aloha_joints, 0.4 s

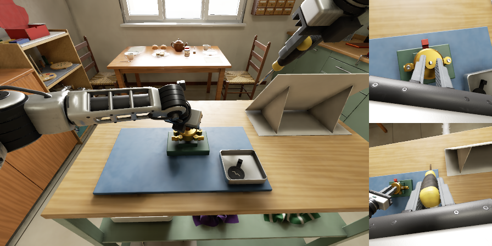R joints 113 65 -79 108 -94 91 41, 481 -302 372, 58 1 -82, 2 -100 0, 29. L joints 85 13 -94 91 -126 66 62, 528 -60 121, 52 -25 -82, -43 -90 0, 20. Torso joints 453. Base. Head -6 40. Camera 124 -8 476, 76 -8 -65, -10 -100 0
[1.480, 0.221, -1.641, 1.587, -2.196, 1.143, 1.074, 0.18, 1.973, 1.138, -1.377, 1.887, -1.645, 1.591, 0.719, 0.26, 0.453, 0.000, 0.000, 0.000, -0.099, 0.704]

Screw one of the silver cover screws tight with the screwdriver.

[1.478, 0.221, -1.642, 1.586, -2.198, 1.142, 1.074, 0.35, 1.974, 1.138, -1.376, 1.887, -1.645, 1.591, 0.719, 0.17, 0.453, 0.000, 0.000, 0.000, -0.100, 0.704]
